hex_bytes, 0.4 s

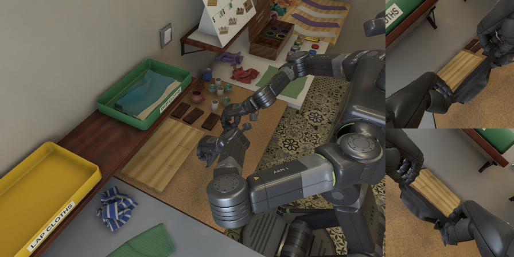R 154 882 857, -7 100 0, -94 -7 33, 0, tips 18 48 120, 18 61 126, 3 54 124, -13 52 122, -28 53 109. L 65 883 708, -3 100 7, 75 7 -66, 0, tips 17 -47 121, 16 -60 126, 4 -54 124, -13 -50 122, -28 -52 110. Base. Camera 1047, 0 72 70, 100 0 0

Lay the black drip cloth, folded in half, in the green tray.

7CC8D5918800800800FFF8008008008008008008008008008008008008008008007C8730922800800800FFF800800800800800800800800800800800800800800800800800800
